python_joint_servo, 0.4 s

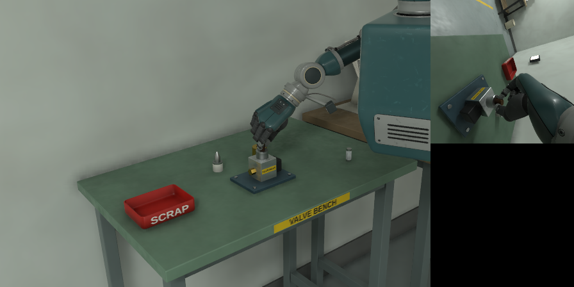R joints 96 80 -122 120 90 -22 -58, 463 -227 107, 47 -7 -88, 16 99 0, 4, tips 15 33 124, 16 59 125, 6 44 73, -10 40 64, -21 39 57. Torso joints 768. Base. Camera -107 854 604, 52 -77 -37, -84 -54 -6
arm.servo_j([1.683, 1.396, -2.136, 2.091, 1.572, -0.392, -1.017])
arm.gripper.move(0.004)
arm.move_thumb(0.015, 0.033, 0.124)
arm.move_index(0.016, 0.059, 0.125)
arm.move_middle(0.006, 0.044, 0.073)
arm.move_ring(-0.010, 0.040, 0.064)
arm.move_little(-0.021, 0.039, 0.057)
torso.move(0.768)
base.move(0.000, 0.000, 0.000)

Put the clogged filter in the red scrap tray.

arm.servo_j([1.710, 1.417, -2.109, 2.114, 1.586, -0.442, -1.009])
arm.gripper.move(0.000)
arm.move_thumb(0.016, 0.042, 0.121)
arm.move_index(0.018, 0.048, 0.122)
arm.move_middle(0.006, 0.044, 0.068)
arm.move_ring(-0.010, 0.040, 0.060)
arm.move_little(-0.020, 0.040, 0.054)
